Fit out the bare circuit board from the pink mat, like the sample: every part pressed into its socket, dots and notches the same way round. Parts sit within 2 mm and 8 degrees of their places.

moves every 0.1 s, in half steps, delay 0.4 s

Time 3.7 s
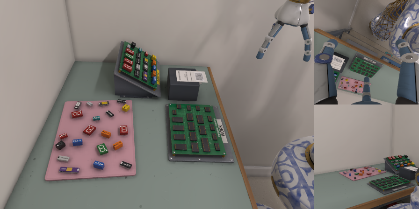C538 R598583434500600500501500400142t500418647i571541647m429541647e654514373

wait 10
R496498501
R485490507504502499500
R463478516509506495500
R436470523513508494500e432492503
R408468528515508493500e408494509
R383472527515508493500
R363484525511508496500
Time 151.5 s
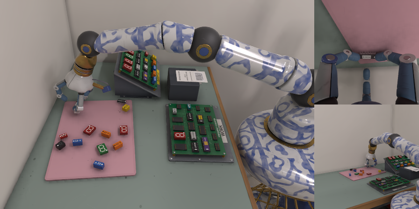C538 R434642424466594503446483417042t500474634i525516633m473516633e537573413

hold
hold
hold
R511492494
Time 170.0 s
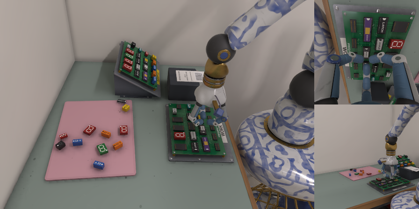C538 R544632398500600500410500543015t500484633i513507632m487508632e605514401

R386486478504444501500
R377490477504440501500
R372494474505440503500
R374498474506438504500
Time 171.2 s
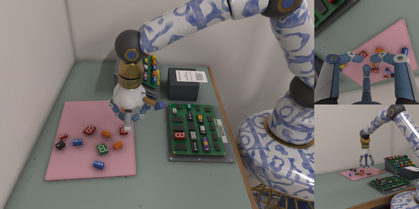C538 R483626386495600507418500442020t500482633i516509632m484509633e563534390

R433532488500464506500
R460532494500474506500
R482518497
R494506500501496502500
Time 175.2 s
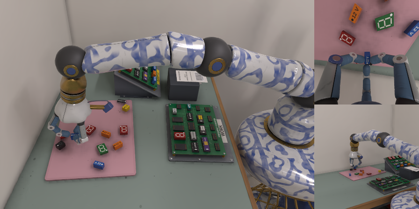C538 R448635378485599502469498405016t500486633i513509631m484509633e538571390

R546496563500450500500
R548502564499448498500
R544508559499450498500
R537512551500458500500
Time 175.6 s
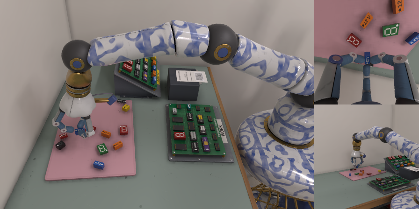C538 R451633383485599500484498401016t500486633i513509631m484509633e541561395

R526520536500468500500
R516526522499478498500
R506528511499488498500
R501526504
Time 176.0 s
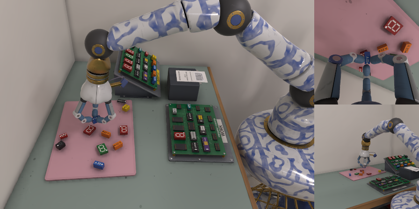C538 R461633396486599495520498402016t500486633i513509631m484509633e548549406

R500520500
R500516500
hold
hold
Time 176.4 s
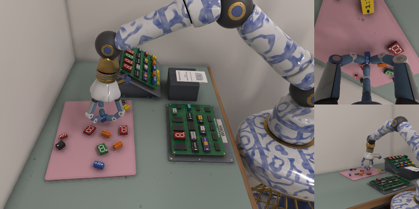C538 R464638402487599492538497407016t500486633i513509631m484509633e549548411

hold
Rt500502499i499498499
Rt500501500i499500500
Rt500499500i501501500m499501500
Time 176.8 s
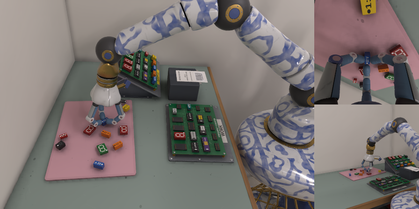C538 R464642402487599492538497407016t500487633i513510631m484509633e548549412

Rt500498500i502501500m498501500
Rt500497500i503501500m497502500
Rt500497500m499501500
Rt500496500i501500501m501500500
Rt500497499i500499501
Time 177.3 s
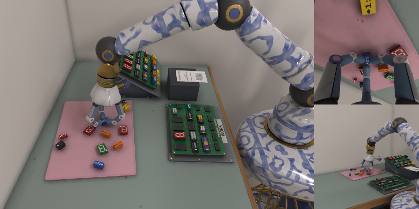C538 R464642402487599492538497407016t500487633i513510631m484509633e548549412

Ri500499501
hold
R500496500
R500492500
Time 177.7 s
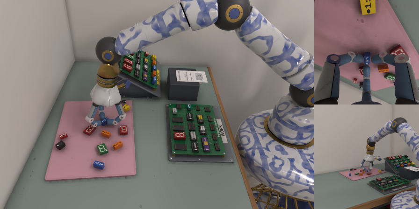C538 R464642402487599492538497407022t500483633i516511632m483510633e548549412

R500480500
R500464500
R502466499
R500482500
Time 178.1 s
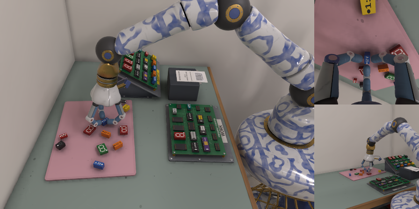C538 R464642402487599492538497407022t500481633i516510633m484510633e549549412

hold
hold
hold
R502500499502516499500
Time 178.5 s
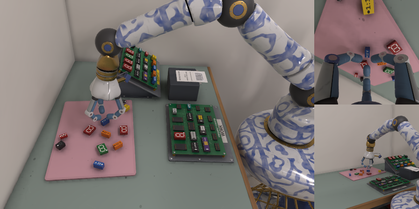C538 R465636402487599492537497407022t500481633i516510633m484510633e550547411

R502498499502536499500
R502498499501556497500
R501498502501570496500
R501498502501580496500
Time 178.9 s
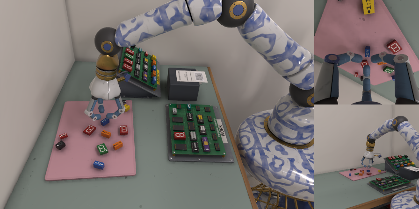C538 R464636402487599492536497407022t500481633i516510633m484510633e550547411

R503498501501588496500
R503500501499590496500
R503502501499592496500
R503502501499592496500
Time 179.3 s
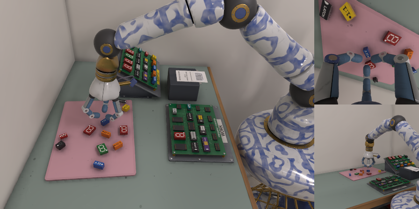C538 R465635402488599499493498400022t500481633i516510633m484510633e550546407

R503502503499592496500
R501502504497590499500
R501502502496590499500
R501502502496590499500
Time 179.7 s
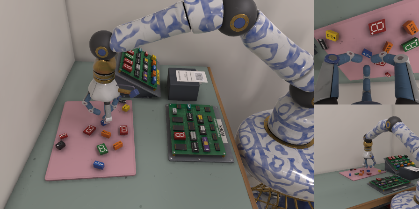C538 R465635403492600505432499426022t500481633i516510633m484510633e549548400

R501502502496590499500e490518482
R501504502496592499500
R501502502496592499500
R501504502496590501500
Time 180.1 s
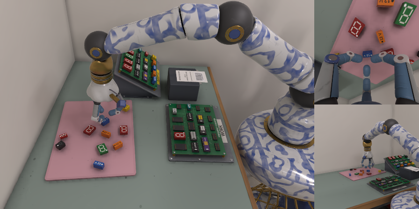C538 R466636403498600506401499484022t500481633i516510633m484510633e547551396

R503504501497588503500
R502502499497582503500
R501502502497572503500
R500502500498554501500
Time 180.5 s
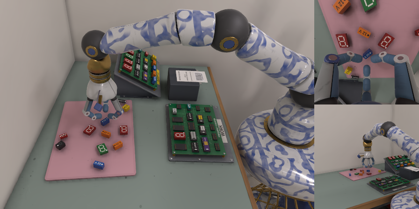C538 R466636403501600503413500550022t500481633i516510633m484510633e545555393

R500500500498536501500
R500500500501518502500
hold
R500500500500500500500
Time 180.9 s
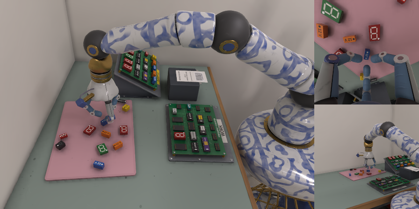C538 R466637404500600500454500589022t500481633i516510633m484510633e545555392

hold
hold
R503500503
R504504505
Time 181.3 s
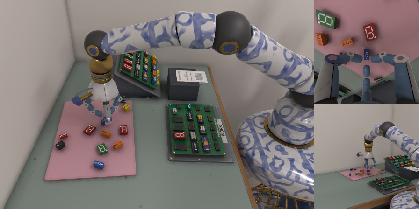C538 R466637403500600500465500594022t500481633i516510633m484510633e545555391

R503512503
R500520500
R500520500
R500516500
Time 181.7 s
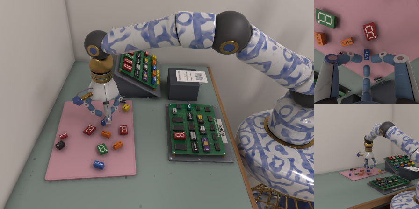C538 R466638404500600500465500594022t500481633i516510633m484510633e545555391

hold
hold
hold
Rt500502502i499499501
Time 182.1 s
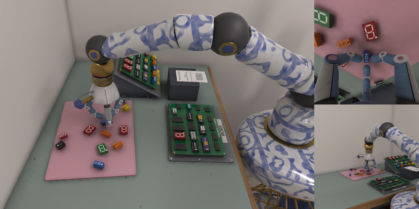C538 R467641404500600500465500594022t500481633i516510633m484510633e544556391

Ri497498498
Rt500503500
Rt500504498i497498498
Rt500504498i497498498
Rt500504499
Rt500504498i498497498
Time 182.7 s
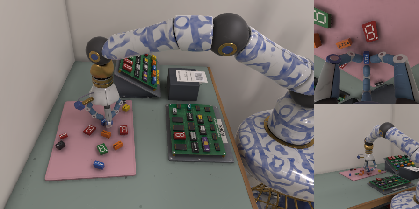C538 R467642404500600500465500594020t500482634i514509632m484510633e544556391

Rt500504498
Rt500504498
hold
hold
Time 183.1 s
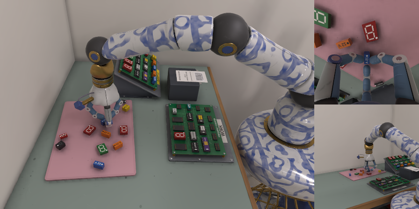C538 R467642404500600500465500594017t500485633i513509631m484510633e544556391

R500496500
R500488500
R501468502
R501450502
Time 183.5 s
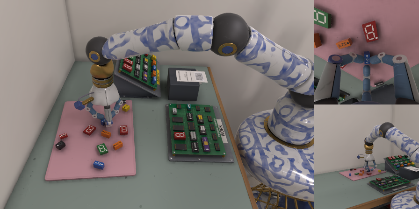C538 R467642404500600500465500594017t500486633i513509631m484510633e544556391

R501442502
R500444500
R500466500
R500488500
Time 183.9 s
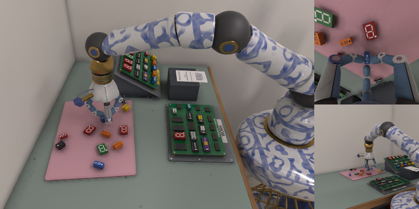C538 R467637404500600500465500594017t500486633i513509631m484510633e545555391

hold
hold
hold
B500505500
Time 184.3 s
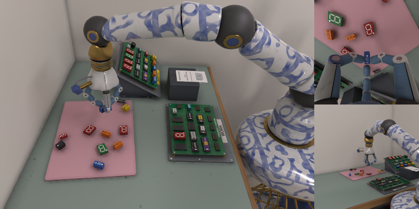C538 R467628404500600500465500594017t500486633i513509631m484510633e547552392

B500514500
B500524500
B499532500
B499539499
B499545499
